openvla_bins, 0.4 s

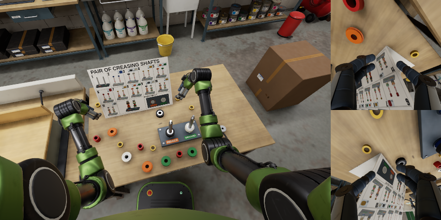R 85 -105 903, -43 50 76, -17 78 -61, 46, tips 0 -32 145, 12 31 146, -12 31 147. L -412 14 857, 25 25 94, -74 -57 35, 47, tips 0 33 146, 12 -31 146, -12 -31 146. Base. Head 0 58. Camera 857, 0 -52 -85

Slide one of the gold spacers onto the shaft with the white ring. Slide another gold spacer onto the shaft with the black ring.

129 123 164 128 128 128 95 128 128 128 128 128 128 128 128 128 100 109 155 126 137 127 95 128 128 128 128 128 128 128 128 128 128 128 128 128 128
